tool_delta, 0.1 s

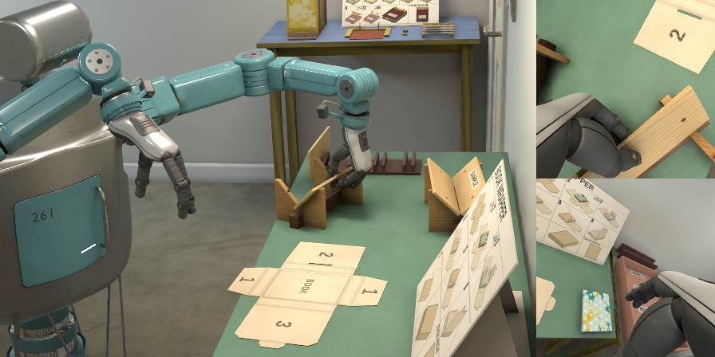R -194 500 1281, 0 100 0, 70 0 -71, 96, tips 15 -12 123, 21 106 124, 4 106 125. L 101 692 1827, -56 73 39, -60 -68 41, 1, tips 15 -38 124, 21 -53 125, 5 -55 125. Base. Camera 777, -2 35 94, 100 6 0

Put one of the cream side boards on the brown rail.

R500500500 L501499500500500500499t500496499i499502499m500501500
